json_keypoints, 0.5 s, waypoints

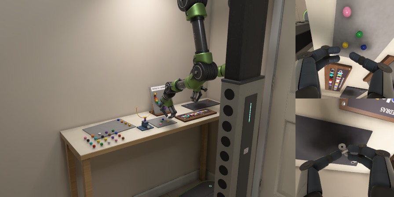R 403 -228 848, 6 3 -100, -18 98 2, 12, tips 0 -15 129, 12 15 131, -12 13 130. L 312 155 838, -5 -13 -99, 100 2 -5, 19, tips 0 19 130, 12 -18 130, -12 -18 130. Base. Camera -921 1343 1487, 74 -61 -29, -63 -77 -1
{"right": {"points": [396.5, -231.2, 967.9, 406.1, -243.7, 847.9, 400.3, -212.2, 848.4], "thumb": [0.0, -15.1, 129.2], "index": [11.5, 14.7, 130.6], "middle": [-11.5, 13.3, 129.5]}, "left": {"points": [318.5, 171.0, 956.9, 332.1, 155.7, 837.0, 292.8, 154.8, 839.2], "thumb": [0.0, 18.8, 129.5], "index": [11.5, -17.9, 130.5], "middle": [-11.5, -17.6, 130.3]}, "base": [0.0, 0.0, 0.000]}

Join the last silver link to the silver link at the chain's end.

{"right": {"points": [335.2, -200.5, 969.4, 334.9, -212.7, 849.2, 352.6, -190.9, 850.2], "thumb": [0.0, -13.3, 128.5], "index": [11.5, 11.6, 128.9], "middle": [-11.5, 12.7, 129.4]}, "left": {"points": [318.6, 171.0, 956.4, 332.2, 155.7, 836.5, 293.0, 154.9, 838.6], "thumb": [0.0, 18.4, 129.2], "index": [11.5, -18.0, 130.4], "middle": [-11.5, -17.7, 130.2]}, "base": [-0.3, 0.4, 0.000]}
